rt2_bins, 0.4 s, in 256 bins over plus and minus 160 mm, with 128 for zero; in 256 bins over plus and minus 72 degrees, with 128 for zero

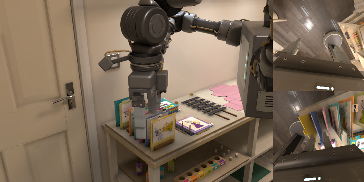R 490 -126 1005, 0 0 -100, 70 -71 0, 28. L 384 502 1247, 0 0 -100, 0 -100 0, 110. Base. Camera 258 1029 1521, 25 -90 -35, -97 -25 -4

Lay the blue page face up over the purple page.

0 133 135 118 128 129 136 191 128 128 128 128 128 128 0 128 128 128
